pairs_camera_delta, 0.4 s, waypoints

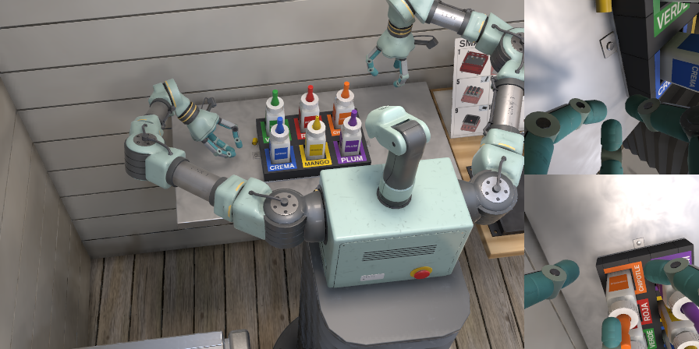R 341 -273 1734, 1 57 82, -60 66 -45, 60, tips 0 -38 146, 33 19 146, -33 19 146. L -83 -70 1814, 70 58 42, 71 -65 -27, 14, tips 0 21 146, 10 -7 147, -9 -6 146. Base. Camera 1497, -2 -58 -81

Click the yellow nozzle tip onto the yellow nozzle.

R: position x=+0 y=+0 z=+0 grip=+1 thumb thumb_x=+0 thumb_y=-1 thumb_z=+0 index index_x=+0 index_y=+0 index_z=+0 middle middle_x=+0 middle_y=+0 middle_z=+0 | L: position x=-8 y=-35 z=+19 rotation rx=-13.7 ry=-34.3 rz=-7.7 grip=+1 thumb thumb_x=+0 thumb_y=+1 thumb_z=+1 index index_x=+0 index_y=+0 index_z=+0 middle middle_x=+0 middle_y=+0 middle_z=+0 | base forward=+0 left=+0 turn_left=+0.0
